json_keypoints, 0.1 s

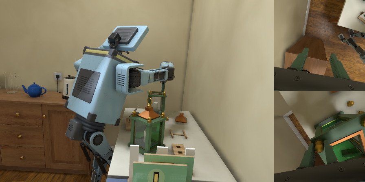R 614 -56 218, 0 0 -100, -87 -49 0, 24. L 469 401 389, 0 0 -100, -70 -72 0, 55. Base. Camera -795 -1133 622, 69 69 -24, 71 -70 5
{"right": {"points": [614.4, -56.4, 338.4, 633.6, -45.3, 218.4, 594.9, -67.0, 218.4]}, "left": {"points": [468.8, 401.2, 509.4, 442.4, 374.2, 389.5, 494.7, 428.1, 389.3]}, "base": [0.0, 0.0, 0.000]}

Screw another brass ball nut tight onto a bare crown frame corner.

{"right": {"points": [614.8, -57.2, 338.5, 635.4, -57.6, 218.5, 595.0, -58.1, 218.4]}, "left": {"points": [468.6, 400.6, 509.6, 442.3, 373.7, 389.7, 494.6, 427.5, 389.6]}, "base": [-0.3, 0.0, 0.000]}
